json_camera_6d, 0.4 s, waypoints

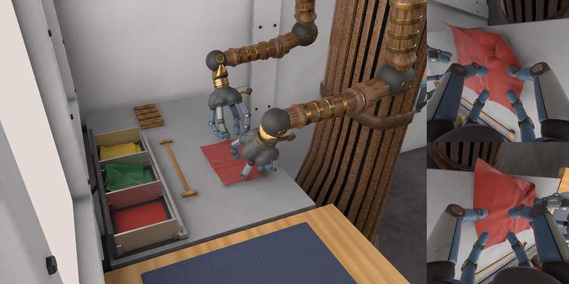R 72 -37 1412, 22 98 5, -44 14 -89, 70, tips 0 -45 179, 45 0 179, 0 45 179, -45 0 179. L 127 70 1275, -17 44 88, 88 47 -7, 68, tips 0 44 179, 44 0 179, 0 -44 179, -44 0 179. Base. Camera 794, -2 -84 -54
{"right": {"position": [0.072, -0.037, 1.412], "rotation": [0.873, -0.171, -0.456, -0.436, 0.141, -0.889], "gripper": 0.070, "thumb": [0.000, -0.045, 0.179], "index": [0.045, 0.000, 0.179], "middle": [0.000, 0.045, 0.179], "ring": [-0.045, 0.000, 0.179]}, "left": {"position": [0.127, 0.070, 1.275], "rotation": [0.440, -0.764, 0.472, 0.881, 0.468, -0.066], "gripper": 0.068, "thumb": [0.000, 0.044, 0.179], "index": [0.044, 0.000, 0.179], "middle": [0.000, -0.044, 0.179], "ring": [-0.044, 0.000, 0.179]}, "base": [0.000, 0.000, 0.000]}

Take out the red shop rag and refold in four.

{"right": {"position": [0.084, -0.013, 1.424], "rotation": [0.869, -0.162, -0.467, -0.450, 0.130, -0.883], "gripper": 0.070, "thumb": [0.000, -0.045, 0.179], "index": [0.045, 0.000, 0.179], "middle": [0.000, 0.045, 0.179], "ring": [-0.045, 0.000, 0.179]}, "left": {"position": [0.139, 0.075, 1.283], "rotation": [0.438, -0.763, 0.475, 0.882, 0.466, -0.066], "gripper": 0.069, "thumb": [0.000, 0.045, 0.179], "index": [0.045, 0.000, 0.179], "middle": [0.000, -0.044, 0.179], "ring": [-0.045, 0.000, 0.179]}, "base": [0.000, 0.000, 0.000]}
